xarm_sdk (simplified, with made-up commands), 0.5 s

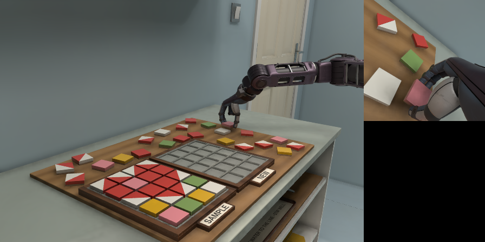R 528 -389 33, 0 0 -100, 90 -44 0, 36, tips 13 14 105, 20 62 105, 5 63 105, -8 34 54, -18 33 49. Base. Camera 238 734 360, 37 -89 -27, -92 -40 4
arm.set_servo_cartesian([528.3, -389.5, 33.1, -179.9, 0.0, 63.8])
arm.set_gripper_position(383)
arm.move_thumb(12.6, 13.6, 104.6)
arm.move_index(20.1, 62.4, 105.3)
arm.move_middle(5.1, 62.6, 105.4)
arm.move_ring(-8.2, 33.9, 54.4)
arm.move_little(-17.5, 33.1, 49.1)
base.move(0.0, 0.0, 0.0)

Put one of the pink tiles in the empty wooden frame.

arm.set_servo_cartesian([529.3, -318.5, 64.7, -180.3, -0.3, 66.7])
arm.set_gripper_position(217)
arm.move_thumb(13.6, 26.6, 102.6)
arm.move_index(19.1, 55.3, 104.3)
arm.move_middle(5.1, 55.6, 103.4)
arm.move_ring(-8.2, 33.9, 51.3)
arm.move_little(-17.7, 33.2, 45.2)
